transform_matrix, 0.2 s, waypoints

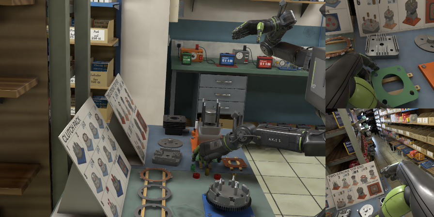R 381 -178 460, 53 62 -58, 82 -54 19, 96, tips 15 -12 123, 21 106 124, 4 106 125, -13 107 122, -28 104 102. L 557 191 27, 5 -57 -82, -100 -7 -1, 56, tips 15 3 125, 15 -93 126, 6 -44 64, -10 -41 57, -21 -41 51. Base. Camera 733 1591 611, 0 -96 -27, -100 -1 5
right matrix: 0.197 0.823 0.533 0.381 0.577 -0.537 0.616 -0.178 0.793 0.186 -0.580 0.460; gripper: 0.096; thumb: 0.015 -0.012 0.123; index: 0.021 0.106 0.124; middle: 0.004 0.106 0.125; ring: -0.013 0.107 0.122; little: -0.028 0.104 0.102
left matrix: 0.052 -0.997 0.049 0.557 -0.816 -0.071 -0.574 0.191 0.576 -0.010 -0.817 0.027; gripper: 0.056; thumb: 0.015 0.003 0.125; index: 0.015 -0.093 0.126; middle: 0.006 -0.044 0.064; ring: -0.010 -0.041 0.057; little: -0.021 -0.041 0.051
base: 0.000 0.000 0.000

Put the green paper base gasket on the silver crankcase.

right matrix: 0.195 0.822 0.535 0.381 0.577 -0.537 0.615 -0.178 0.793 0.189 -0.579 0.460
left matrix: 0.045 -0.998 0.043 0.555 -0.816 -0.062 -0.575 0.183 0.576 -0.009 -0.817 0.060; gripper: 0.042; thumb: 0.017 -0.008 0.126; index: 0.016 -0.082 0.127; middle: 0.006 -0.045 0.063; ring: -0.010 -0.042 0.056
